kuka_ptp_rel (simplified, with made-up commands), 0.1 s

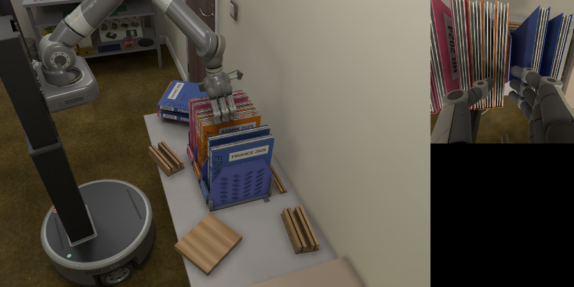R joints 3 47 -56 93 29 63 12, 536 -418 349, 10 -13 -99, -19 -97 11, 31, tips 0 -29 175, 30 26 178, 0 26 178, -30 26 178. Torso joints 867. Base. Camera -14 -1356 1181, 36 65 -67, 88 -48 1

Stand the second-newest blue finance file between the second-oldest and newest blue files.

PTP_REL {A1 -1.16, A2 -0.58, A3 0.19, A4 -0.57, A5 -1.78, A6 1.39, A7 -0.47}
GRIP(45.2)
SET_thumb({thumb_x 0.0, thumb_y -1.7, thumb_z -0.4})
SET_index({index_x 0.0, index_y 1.9, index_z 0.0})
SET_middle({middle_x 0.0, middle_y 2.4, middle_z 0.0})
SET_ring({ring_x 0.0, ring_y 1.9, ring_z 0.0})
